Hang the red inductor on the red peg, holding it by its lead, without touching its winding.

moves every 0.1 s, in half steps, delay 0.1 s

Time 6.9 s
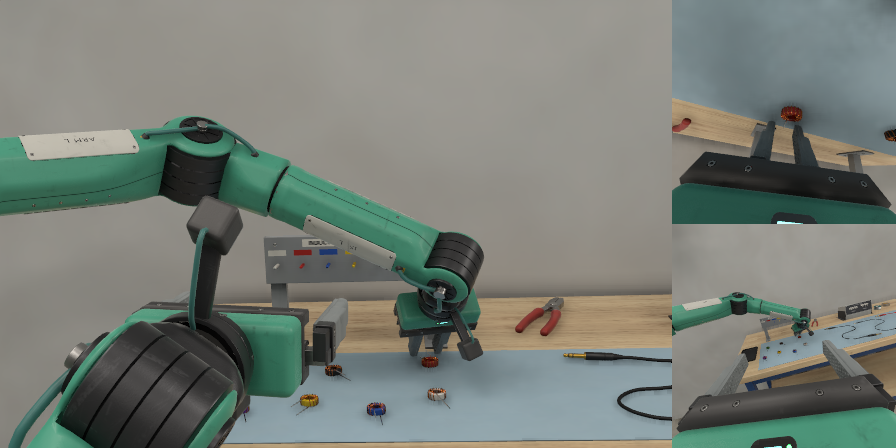C512 R488550415521507598598503479110e418603316 L533619567489576564402500483026e454539545

L499498499
hold
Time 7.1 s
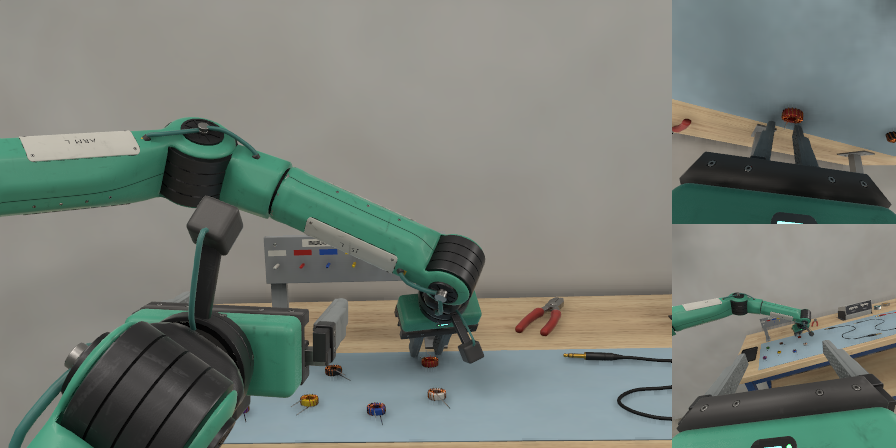C512 R488550415521507598598503479110e418603316 L533619567488575565402500483026e454539545

hold
L497496500499500499497
hold
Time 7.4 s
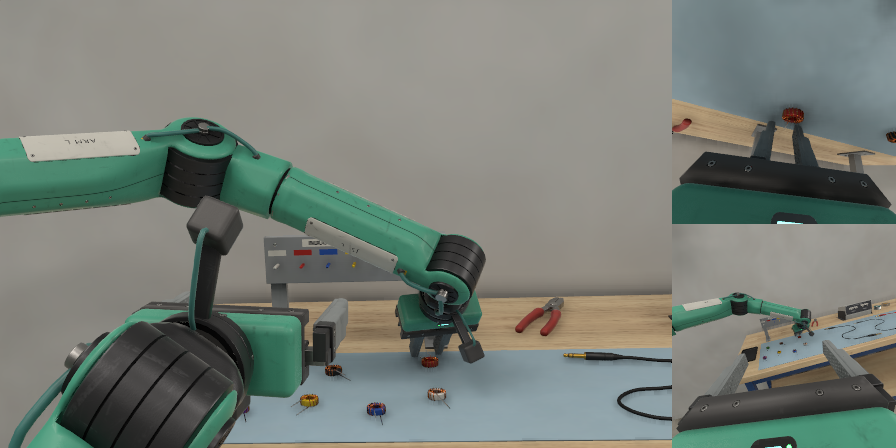C512 R488550415521507598598503479110e418603316 L533619567488575565402500483026e454539545

L497496500500500500497
L497498497
